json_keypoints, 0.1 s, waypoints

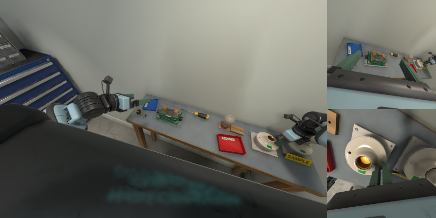R 509 -518 64, -2 0 -100, 51 -86 -1, 8. L 418 246 281, 80 -39 -44, -30 -91 27, 110. Base. Camera 83 22 641, 63 19 -75, 29 -96 0
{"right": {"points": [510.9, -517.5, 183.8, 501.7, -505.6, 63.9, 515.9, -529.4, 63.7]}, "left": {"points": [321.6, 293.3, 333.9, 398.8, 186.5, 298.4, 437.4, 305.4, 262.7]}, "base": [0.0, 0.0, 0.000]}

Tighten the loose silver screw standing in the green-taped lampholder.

{"right": {"points": [511.9, -512.6, 183.8, 514.0, -502.9, 63.8, 508.9, -522.2, 63.8]}, "left": {"points": [322.1, 293.3, 333.6, 399.4, 186.5, 298.1, 437.9, 305.4, 262.4]}, "base": [0.0, 0.2, 0.000]}
